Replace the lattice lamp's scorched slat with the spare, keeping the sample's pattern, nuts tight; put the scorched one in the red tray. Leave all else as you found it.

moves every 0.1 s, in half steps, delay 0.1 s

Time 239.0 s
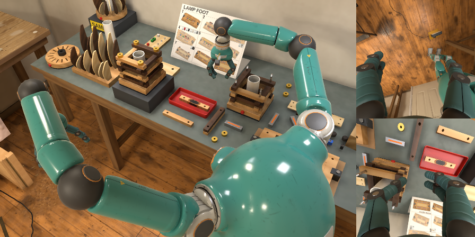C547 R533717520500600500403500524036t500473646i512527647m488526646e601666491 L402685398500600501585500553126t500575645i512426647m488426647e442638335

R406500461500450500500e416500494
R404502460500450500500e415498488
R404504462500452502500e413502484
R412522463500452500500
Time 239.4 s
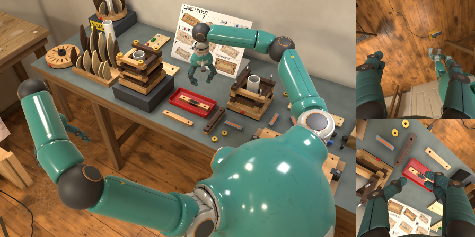C547 R512716511500600500401500488036t500473646i512527647m488526646e583667490 L402685398500600501585500553126t500575645i512426647m488426647e443638335

R425544469500452500500
R446572477500450500500
R471590488500452502500
R488600497500452502500
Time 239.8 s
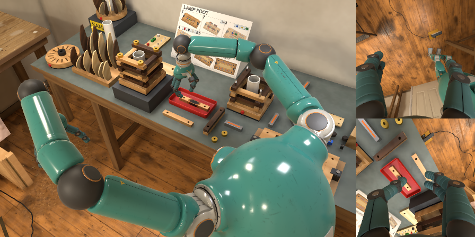C547 R495726504501600500412501452036t500473646i512527647m488526646e567673487 L402685398500600501585500553126t500575645i512426647m488426647e443638335

R498602498500450502500e501550508
R500596498500456502500e501544506
R502586500500464500500
R502568500500474500500
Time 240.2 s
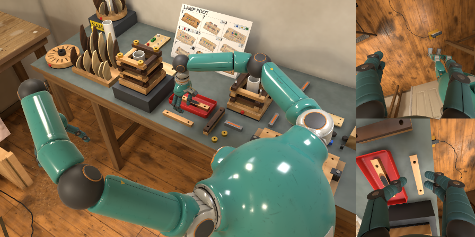C547 R494747503500600500434500425036t500473646i512527647m488526646e567684488 L402685398500600501585500553126t500575645i512426647m488426647e443638335

R500544500
R500524500500496500500
R500510500
hold
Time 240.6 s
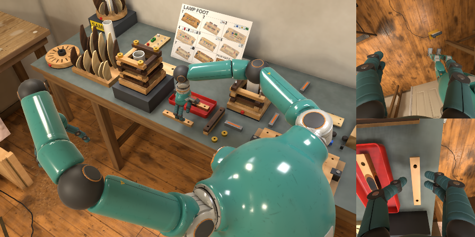C547 R494758503500600500444500417036t500473646i512527647m488526646e566690488 L402685398500600501585500553126t500575645i512426647m488426647e443638335

hold
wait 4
R500518500
R500534500500502500500
R500538500
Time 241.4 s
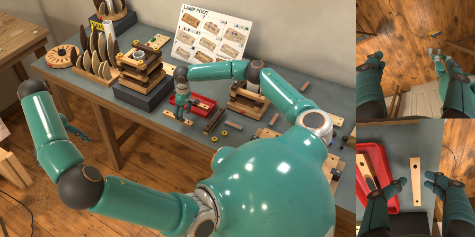C547 R494760503500600500444500417036t500473646i512527647m488526646e566691488 L402685398500600501585500553126t500575645i512426647m488426647e443638335

R500530502
R502524500
R502518500
R500510500
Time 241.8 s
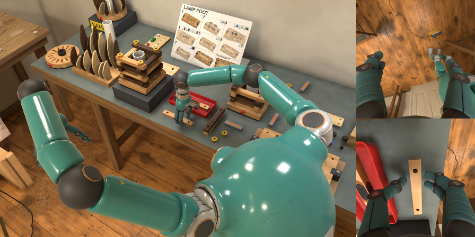C547 R494767503500600500443500418036t500473646i512527647m488526646e566695488 L402685398500600501585500553126t500575645i512426647m488426647e443638335

hold
hold
Rt500504500i500496500m500496500
Rt500512500i500488500m500488500
Rt500512500i500488500
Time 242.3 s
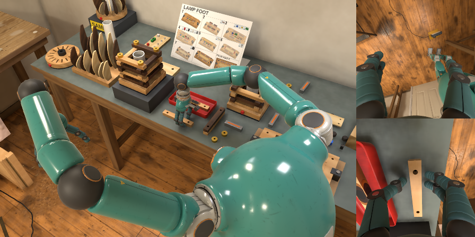C547 R494768503500600500443500418035t500474646i512526647m488525646e565696488 L402685398500600501585500553126t500575645i512426647m488426647e443638335

Rt500511500i500488500m500489500
Rt500504498i500498499m500497499
Rt500511494i500493496m500492496
Rt500518490i500488493m500487493
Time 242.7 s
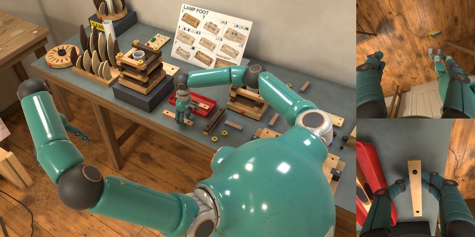C547 R494768503500600500443500418020t500481647i512518648m488518648e565695488 L402685398500600501585500553126t500575645i512426647m488426647e443638335

Ri500487494m500486494
Rt500519492i500485495m500485494
Rt500518493
hold
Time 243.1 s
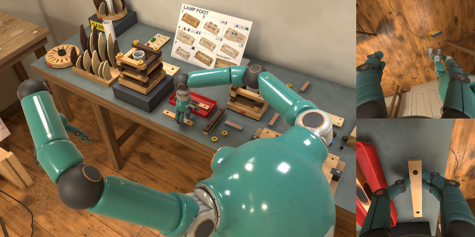C547 R494768503500600500443500418019t500483644i512518646m488518646e565696488 L402685398500600501585500553126t500575645i512426647m488426647e443638335

hold
hold
hold
R500482500
R500462500500502500500
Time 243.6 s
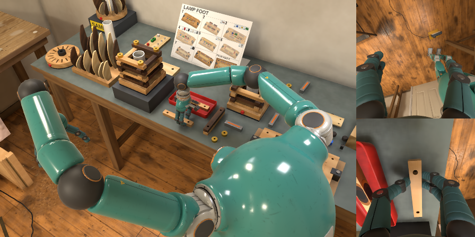C547 R494768503500600500443500418019t500482645i512518646m488518646e565696488 L402685398500600501585500553126t500575645i512426647m488426647e443638335

R500436500500506502500e507458505
R500418500500514500500
R500404500500536500500
R500402500500560500500
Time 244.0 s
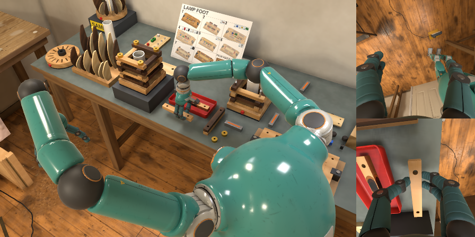C547 R494755503500600500439500421019t500482645i512518646m488518646e567688489 L402685398500600501585500553126t500575645i512426647m488426647e443638335

R500402502500584500500
R502404502500602500500e499442492
R513406506500612498500e509440493
R529412510500612498500e523446497
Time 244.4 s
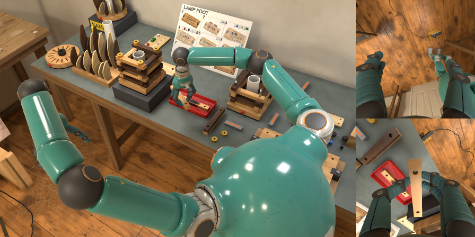C547 R494734504499600500405499468019t500482645i512518646m488518646e567677488 L402685398500600501585500553126t500575645i512426647m488426647e443638335

R554434517500612500500e550458506
R576454523502612500500e573466513
R589480527500614500500e585478514
R593496527500614500500e587486512
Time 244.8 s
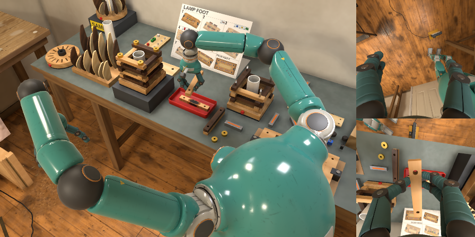C547 R505719507500600500413499549019t500482645i512518646m488518646e577667489 L402685398500600501585500553126t500575645i512426647m488426647e443637335

R593496529500614500500e586486506
R593502527500612498500e582490502
R593500527500612498500e581488496
R593500527500614500500e580490491
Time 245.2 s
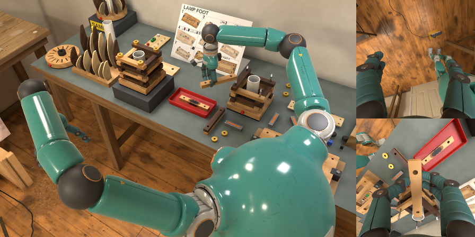C547 R525718513500600500479500598019t500482645i512518646m488518646e596664490 L402685398500600501585500553126t500575645i512426647m488426647e443638335

R593498529500614500500e578492487
R593500529500612498500e572494484
R593502529500612498500e569494482
R593500527500612500500e567496480
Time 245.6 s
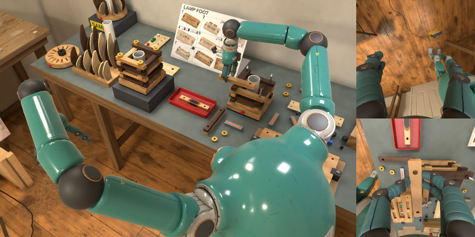C547 R546718520500600500559500580019t500482645i512518646m488518646e613662488 L402685398500600501585500553126t500575645i512426647m488426647e443638335

R593500527500612500500e563496477
R593498527500612498500
R593500529500608498500
R591500529500602498500
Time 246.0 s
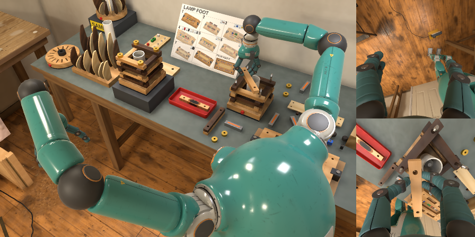C547 R566718526500600500600500509018t500482645i512518646m488518646e628661483 L402685398500600501585500553126t500575645i512426647m488426647e443638335

R583502526500582498500
R572504521500560498500
R547512514500536500500e522496486
R523516507500516500500e509490491
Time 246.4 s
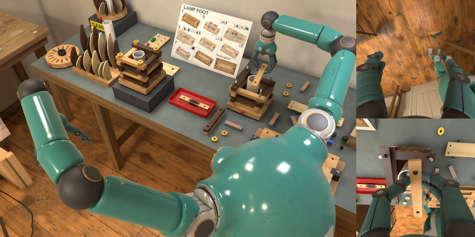C547 R584719531500600500586500450018t500482645i512518646m488518646e637663479 L402685398500600501585500553126t500575645i512426647m488426647e443638335

R508508503
hold
hold
hold
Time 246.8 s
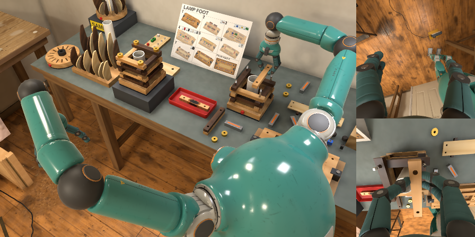C547 R587721532500600500583500443018t500482645i512518646m488518646e638662478 L402685398500600501585500553126t500575645i512426647m488426647e443637335

hold
hold
R500500500
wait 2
R513504493
R524508487
R524510485
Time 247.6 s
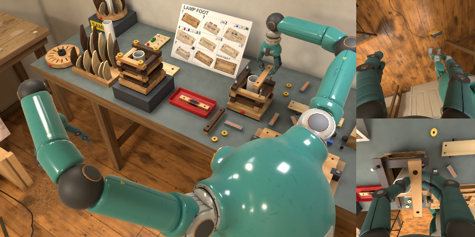C547 R589722532500600500583500444018t500482645i512518646m488518646e639662477 L402685398500600501585500553126t500575645i512426647m488426647e443637335

R518510488
R509512495
R502512500
R500512500
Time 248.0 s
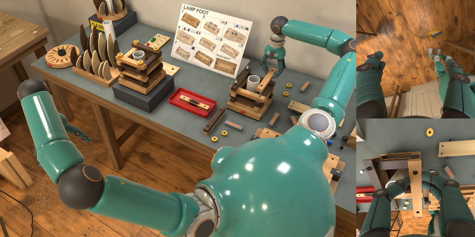C547 R592724530500600500583500444018t500482645i512518646m488518646e643663475 L402685398500600501585500553126t500575645i512426647m488426647e443637335

R500510498
R500506500
R500502500
hold
